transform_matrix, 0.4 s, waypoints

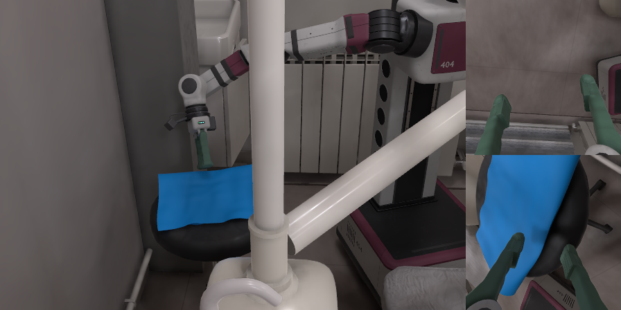R 40 -692 602, 57 -1 -82, -82 -6 -57, 55. L 411 569 704, 0 0 -100, 0 -100 0, 100. Camera 1366 -892 1446, -83 18 -52, 23 97 -4
right matrix: 0.040 -0.819 0.572 0.040 -0.998 -0.056 -0.010 -0.692 0.041 -0.570 -0.820 0.602; gripper: 0.055
left matrix: 1.000 0.000 0.000 0.411 0.000 -1.000 0.000 0.569 0.000 0.000 -1.000 0.704; gripper: 0.100

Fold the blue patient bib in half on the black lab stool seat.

right matrix: 0.040 -0.818 0.573 0.041 -0.998 -0.056 -0.010 -0.693 0.040 -0.572 -0.819 0.611; gripper: 0.095
left matrix: 1.000 0.000 0.000 0.412 0.000 -1.000 0.000 0.569 0.000 0.000 -1.000 0.703
